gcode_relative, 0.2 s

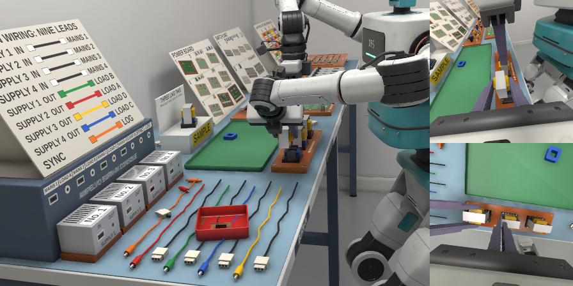R 361 28 105, -1 0 -100, -31 -95 0, 5. L 400 100 90, -24 -78 -57, -95 30 0, 41. Base. Camera 546 1383 466, 3 -96 -29, -100 -1 -8

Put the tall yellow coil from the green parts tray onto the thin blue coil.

T1 G91 G1 X0.0 Y0.0 Z0.0 A0.0 B0.0 C0.0 S7.4
T2 G91 G1 X-12.0 Y3.6 Z-5.3 A0.0 B0.0 C0.0 S1.3
